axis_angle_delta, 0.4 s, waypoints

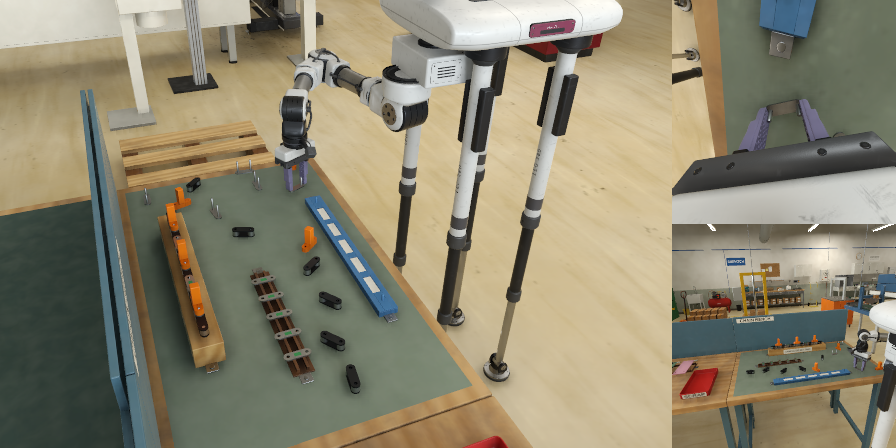R 549 -37 879, 0 0 -100, 91 41 0, 43. Base. Camera 990 1348 1738, -31 -76 -57, -93 37 1

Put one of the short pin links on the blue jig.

position: -0.1 1.3 1.4; rotation: 0.00 0.00 1.00 2.0; gripper: 3.0
base: 0.0 0.0 0.0
